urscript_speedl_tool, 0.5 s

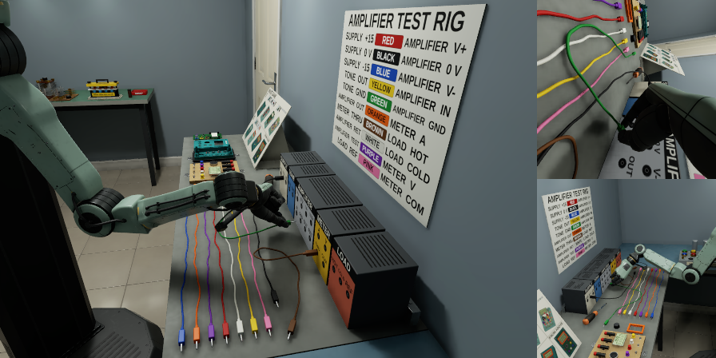R 45 527 806, 69 71 11, -15 -1 99, 0, tips 18 42 148, 22 67 150, 8 54 75, -13 52 67. Base. Camera 576, 0 44 90, 100 -1 0

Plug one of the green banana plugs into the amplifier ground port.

speedl(in_tool([-0.025, -0.001, 0.018, 0.00, 0.00, 0.00]), a=5)
rq_move(254)
set_thumb([0.000, 0.000, 0.000])
set_index([0.000, 0.000, 0.000])
set_middle([0.000, 0.000, 0.000])
set_ring([0.000, 0.000, 0.000])
set_base([0.000, 0.000, 0.000])
